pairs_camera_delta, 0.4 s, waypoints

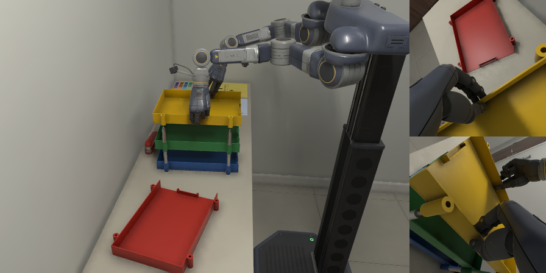R 25 -188 1513, -42 78 45, -7 47 -88, 0, tips 15 41 124, 24 52 126, 7 53 125, -10 41 58, -21 41 53. L -33 -65 1318, 2 66 75, 9 -75 65, 0, tips 15 -41 124, 24 -54 125, 7 -55 126, -10 -43 56, -22 -42 51. Base. Camera 868, 0 -86 -52

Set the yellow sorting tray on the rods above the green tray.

R: position x=-2 y=+11 z=+7 rotation rx=+0.1 ry=+0.1 rz=+0.0 grip=+1 thumb thumb_x=+6 thumb_y=+36 thumb_z=-21 index index_x=-6 index_y=-21 index_z=-11 middle middle_x=-2 middle_y=-17 middle_z=-11 ring ring_x=+0 ring_y=+0 ring_z=-1 little little_x=+0 little_y=+1 little_z=-2 | L: position x=-1 y=+10 z=+5 rotation rx=+1.1 ry=-0.4 rz=-0.3 thumb thumb_x=+5 thumb_y=-37 thumb_z=-21 index index_x=-5 index_y=+18 index_z=-9 middle middle_x=-2 middle_y=+21 middle_z=-13 ring ring_x=+0 ring_y=+0 ring_z=+0 little little_x=+0 little_y=+0 little_z=+0 | base forward=+1 left=+0 turn_left=+0.0
